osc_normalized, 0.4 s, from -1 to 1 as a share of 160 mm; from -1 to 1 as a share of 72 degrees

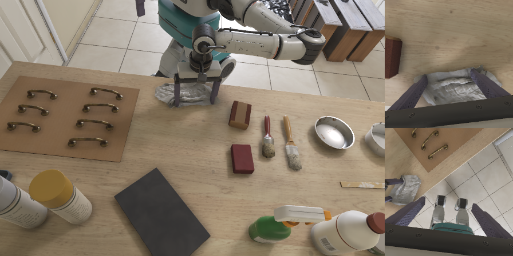R 365 69 250, 0 0 -100, 0 -100 0, 128. L 318 371 13, 0 0 -100, 85 -52 0, 117. Camera 728 748 666, -41 -37 -83, -75 65 8

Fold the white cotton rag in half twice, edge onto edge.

[0.000, 0.000, 0.000, 0.000, 0.000, 0.000, -1.00, -0.112, -0.245, 0.000, -0.014, 0.016, -0.155, -0.87]
